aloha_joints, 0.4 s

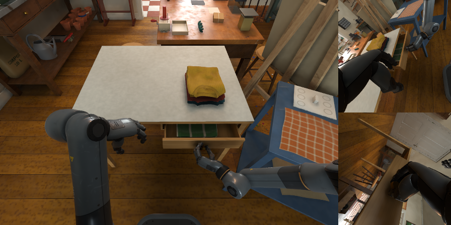R joints 34 52 -103 75 -100 -57 86, 476 -167 664, 98 -1 -20, 1 100 0, 15, tips 17 28 123, 25 61 125, 6 59 124, -13 55 120. L joints -14 -9 -17 146 13 -108 -37, 382 126 902, -1 0 -100, -62 79 1, 58, tips 16 -10 124, 27 -84 125, 6 -84 125, -16 -84 121. Torso joints 641. Base. Head 0 52. Camera 148 -1 1389, 60 0 -80, 0 -100 0
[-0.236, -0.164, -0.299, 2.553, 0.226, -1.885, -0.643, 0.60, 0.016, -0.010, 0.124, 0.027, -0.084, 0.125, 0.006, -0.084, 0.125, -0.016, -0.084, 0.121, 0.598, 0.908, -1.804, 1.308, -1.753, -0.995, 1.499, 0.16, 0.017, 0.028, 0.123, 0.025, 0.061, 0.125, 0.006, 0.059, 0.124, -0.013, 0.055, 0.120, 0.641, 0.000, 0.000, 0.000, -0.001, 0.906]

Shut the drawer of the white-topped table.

[-0.236, -0.164, -0.299, 2.570, 0.226, -1.885, -0.643, 0.61, 0.016, -0.010, 0.124, 0.027, -0.084, 0.125, 0.006, -0.084, 0.124, -0.016, -0.084, 0.121, 0.656, 0.870, -1.786, 1.230, -1.755, -0.941, 1.579, 0.01, 0.020, 0.057, 0.112, 0.023, 0.042, 0.117, 0.006, 0.053, 0.121, -0.013, 0.056, 0.121, 0.641, 0.000, 0.000, 0.000, 0.001, 0.906]
